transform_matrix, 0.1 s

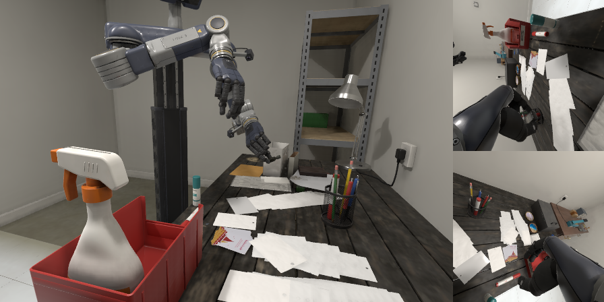R 528 -8 303, -12 -12 -98, 99 -2 -12, 37, tips 15 21 125, 23 73 125, 6 73 125, -9 40 66, -21 39 60. L 473 188 136, 54 45 -71, -61 79 4, 10, tips 15 -28 125, 15 -62 125, 7 -44 64, -10 -42 57, -22 -41 52. Camera 1085 -314 338, -85 47 -22, 48 88 2
right matrix: 0.000 0.993 -0.121 0.528 0.992 -0.015 -0.124 -0.008 -0.125 -0.120 -0.985 0.303; gripper: 0.037; thumb: 0.015 0.021 0.125; index: 0.023 0.073 0.125; middle: 0.006 0.073 0.125; ring: -0.009 0.040 0.066; little: -0.021 0.039 0.060
left matrix: -0.582 -0.607 0.542 0.473 -0.405 0.794 0.454 0.188 -0.706 0.045 -0.707 0.136; gripper: 0.010; thumb: 0.015 -0.028 0.125; index: 0.015 -0.062 0.125; middle: 0.007 -0.044 0.064; ring: -0.010 -0.042 0.057; little: -0.022 -0.041 0.052

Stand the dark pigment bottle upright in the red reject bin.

right matrix: -0.001 0.992 -0.129 0.525 0.991 -0.017 -0.133 0.014 -0.134 -0.128 -0.983 0.295; index: 0.024 0.072 0.125; ring: -0.010 0.040 0.066
left matrix: -0.478 -0.626 0.617 0.479 -0.336 0.779 0.529 0.164 -0.812 0.045 -0.582 0.149; gripper: 0.000; thumb: 0.016 -0.037 0.123; index: 0.016 -0.054 0.123; ring: -0.010 -0.042 0.058; little: -0.021 -0.040 0.053
